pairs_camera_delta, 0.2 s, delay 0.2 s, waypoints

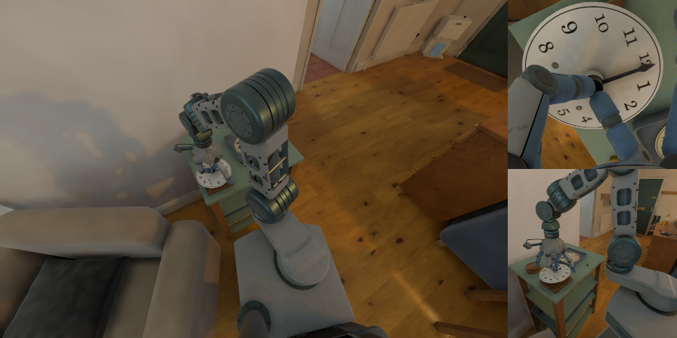R -171 -3 739, 0 55 83, 63 -65 43, 1, tips 0 -10 155, 98 0 155, 0 10 155, -98 0 156. Base. Camera 713, 0 -56 -83

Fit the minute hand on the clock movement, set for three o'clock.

position x=+1 y=+0 z=-1 rotation rx=-0.5 ry=-0.2 rz=-0.4 grip=-1 thumb thumb_x=+0 thumb_y=-5 thumb_z=-1 index index_x=+15 index_y=+0 index_z=-9 middle middle_x=+0 middle_y=+4 middle_z=-1 ring ring_x=-13 ring_y=+0 ring_z=-8 | base forward=+0 left=+0 turn_left=+0.0
